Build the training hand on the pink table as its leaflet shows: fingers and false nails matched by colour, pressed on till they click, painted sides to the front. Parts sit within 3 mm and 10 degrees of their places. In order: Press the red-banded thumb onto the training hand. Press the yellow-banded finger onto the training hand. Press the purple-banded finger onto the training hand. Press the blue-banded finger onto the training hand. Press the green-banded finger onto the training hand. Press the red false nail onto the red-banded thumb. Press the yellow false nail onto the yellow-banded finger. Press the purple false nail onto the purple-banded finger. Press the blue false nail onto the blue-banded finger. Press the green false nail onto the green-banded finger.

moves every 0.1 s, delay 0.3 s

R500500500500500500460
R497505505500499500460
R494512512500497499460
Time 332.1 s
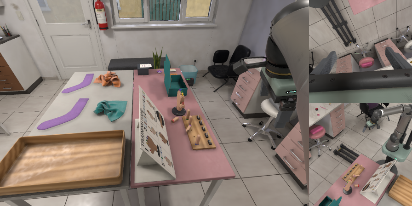C538 R586569332531595509517485597110e529525246

R489520521499494498469
R485527529499492498500
R482533535499490497500
R481535536499490497500
R480535536500490497500
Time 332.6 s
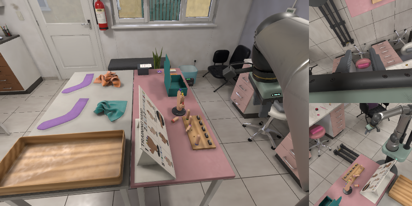C538 R582576339532594510510486598039e530524248

R480535537500490498500
R480536537499490498500
R481535537499489497500
R480535537500489497500
R480535537500490497500
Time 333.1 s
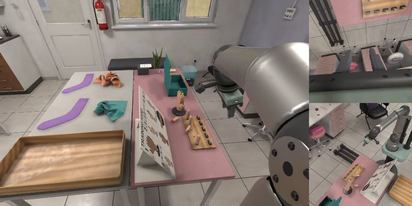C538 R572596359535593515491488599039e536523261

R481535537500490497500
R481535537500490497500
R480535537499490497500
R480535538499489498500
R481535537500489498500
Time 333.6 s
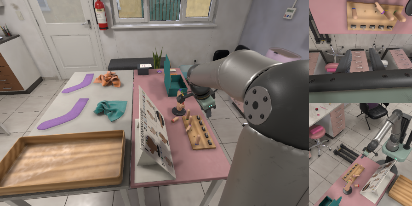C538 R560616380537591520471491595039e542526282

R481535537500490497500
R480535537500490497500
R480535537500490497500
R481534537500490497500
R481535538499490497500e496531538
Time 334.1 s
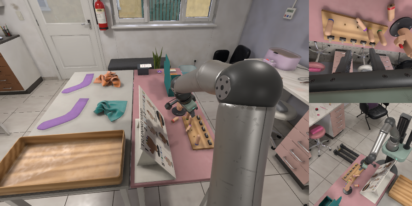C538 R550633399537590525454494589039e543536307

R483534536499490497500e496532535
R484532533500490497500e493532530
R487527525501493498500
R494522514500496499500
R499513505
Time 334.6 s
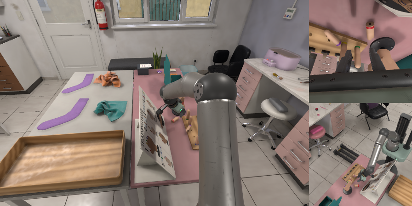C538 R538655421536588531436499577039e540553328

hold
R500500500501500500500
hold
hold
R501504500
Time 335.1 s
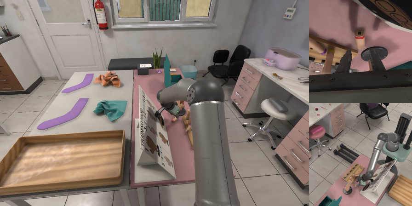C538 R535663426535588533432500573039e538561336

R501512501
R501518502
R502520503
R504518504
R505515504500501500500
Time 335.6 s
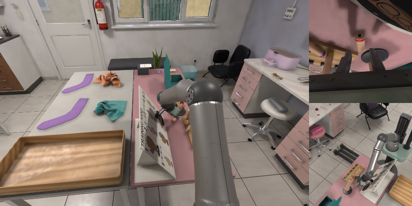C538 R536667426535587533432500573039e538562336

R503509503
R501505501
hold
hold
R500500500500500500461
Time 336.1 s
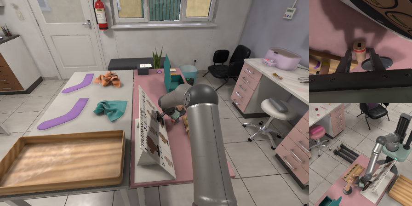C538 R537674428536588533433500574039e537568340

hold
hold
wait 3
R500491499500502501500
R500484498500506502500
R500488494499514505500
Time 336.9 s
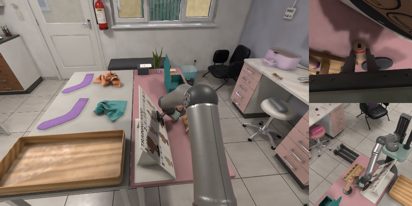C538 R537675428536587533433500574021e537568340

R500498490499523509500
R500501488499528510500
R500501487498530510500
R500501488498530509500
R500500487498531508500
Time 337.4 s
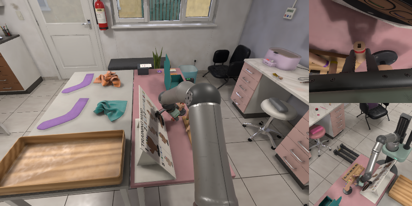C538 R537670425535591525450495587021e538566339

R499500487497531506500
R499500488496531505500
R499501488496531504500
R500500487495532502500
R500500487495531501500
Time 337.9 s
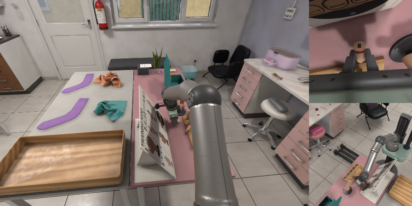C538 R537670419528596505502494600021e540569341

R500500487495531499500
R499499487494531498500
R499499488493531497500
R500500487492531495500
R499500487492530494500
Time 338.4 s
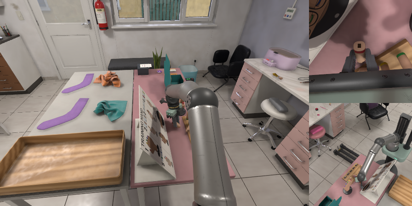C538 R537671411519596480564504577021e539573343

R498500488492527494500
R500502490493524494500
R500507493495518495500
R500511496497511497500
R500509498
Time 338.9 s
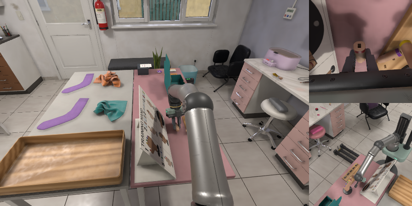C538 R536670404509590458596503528021e538580347

R500505499
R500503500500500500500
hold
hold
hold
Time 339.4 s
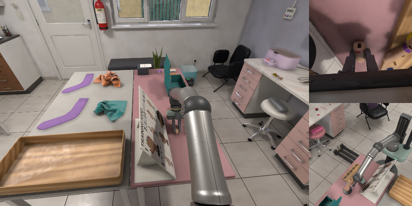C538 R536674402506588452600499510021e538584348

R500501500500500500513
hold
hold
R500500500
R500500500501500500500
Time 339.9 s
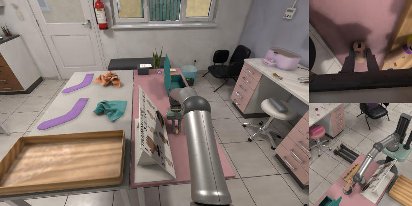C538 R536675402506588452600499509034e538585349

R500498500507500501500e506482493
R500496500513500501500
R500494499519500502500
R500493499525500503500
R501489498529500503500
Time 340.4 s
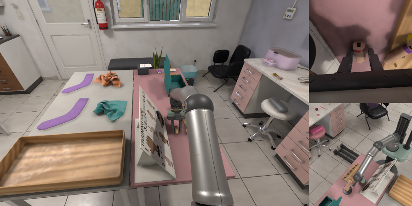C538 R536674402505591458600499509034e539581347

R500488499530500503507
R499487500531499503500
R500487500531499503500
R500486499531500503500
R500486499531500503500
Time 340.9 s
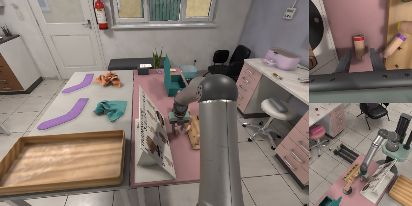C538 R537670401500600508600500509041e543555330

R500487499529500503500
R500490499526500503500
R500497499519500502500
R500503499511500501500
R500504500505500500500
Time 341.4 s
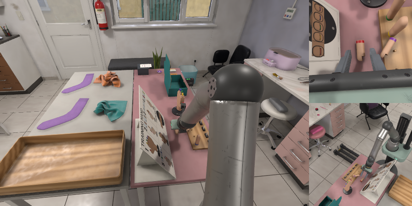C538 R536663401495582556600500510041e543541315

hold
hold
hold
R500508500
R500515500
R499520503
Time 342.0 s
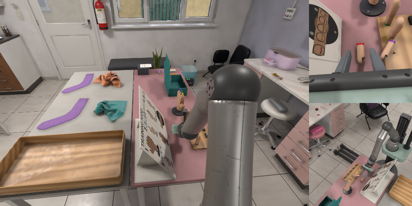C538 R537663400493570572600500510041e543542316

R499520504
R499517506
R499511507
R499506505
hold
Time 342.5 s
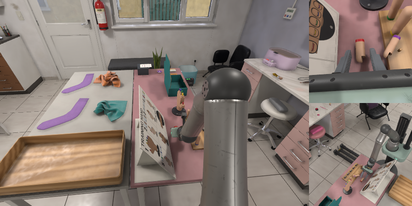C538 R536671401493570572600500510041e543547322

hold
R500500500500500500460
hold
hold
hold
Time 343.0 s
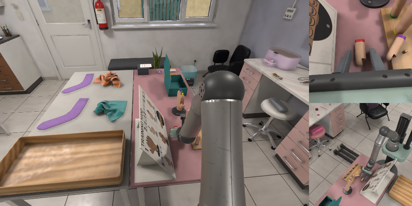C538 R536674403493570572600500510041e542550326

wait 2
R500489500
R500479499498500500500
R501481496487501500500
R501488493476501499500
R501495490470500498500
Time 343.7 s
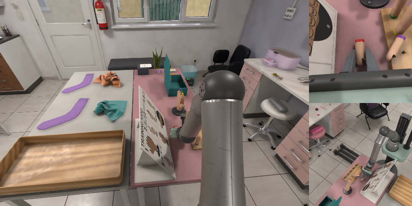C538 R536672403493570572600500510021e542549324

R501500488467501498500
R502503488465501498500
R501502488466500498500
R501500487466501498500
R501499487465501498500
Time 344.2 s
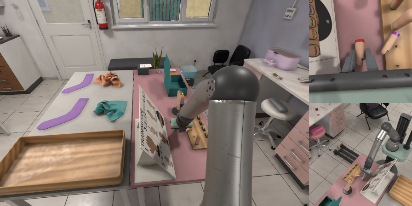C538 R537667400496591542600501508021e544544319

R501499487466500498500
R501499487466500498500
R501499488468501498500
R501501490471501498500
R501506493478500498500
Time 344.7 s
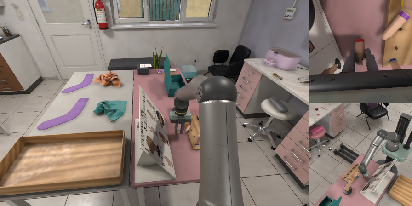C538 R537666392500596472600502506021e543559334

R500511496486500499500
R500510498
R500506499498500500500
R500504500
R500503500
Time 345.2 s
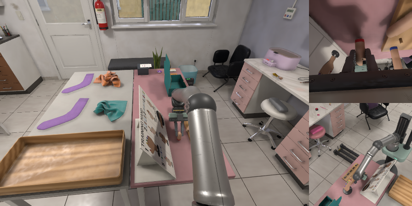C538 R538668387503573432600501504021e541582347

hold
hold
R500500500500500500500
hold
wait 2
R500500500500500500513
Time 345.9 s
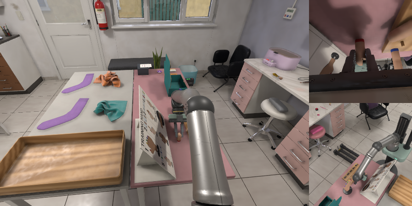C538 R538669387503572430600500504021e541584348

hold
hold
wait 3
R500497500
R500489500
R500479500503500500500
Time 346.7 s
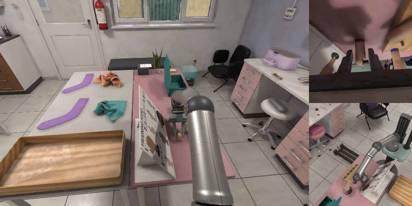C538 R538669387503572430600500504034e541584348

R500471499508500500500
R501470498514500501500
R501479497521499502500
R500490497527499502500
R500496497529499502500
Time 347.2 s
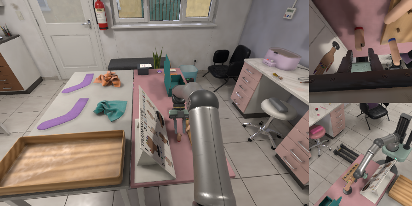C538 R538659387503577437600500505034e541575344

R500499498530499502505
R500501499531499502500
R500501498531500502500
R501501498532500502500
R500501499532499502500
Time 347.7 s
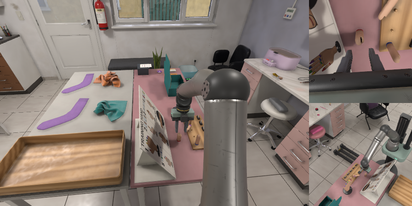C538 R538655385500599484600501507039e543547323

R500501498532499502500
R500500498531499502500
R501500498529499502500
R500503498524499502500
R499507499517499502500
